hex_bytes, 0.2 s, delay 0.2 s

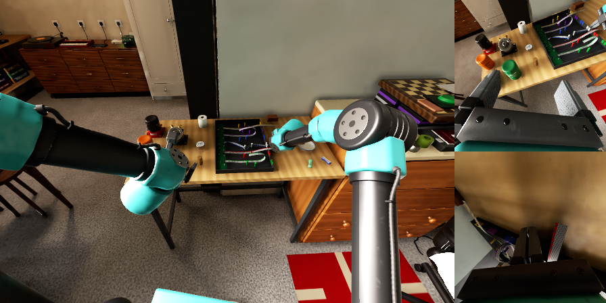R 234 644 726, -17 83 53, 11 55 -83, 2. L -154 434 409, 10 46 88, 89 36 -29, 94. Camera 1505, 0 69 72, 100 0 0

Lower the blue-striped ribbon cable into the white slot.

7FC806806800800800DDB800800800800800800000
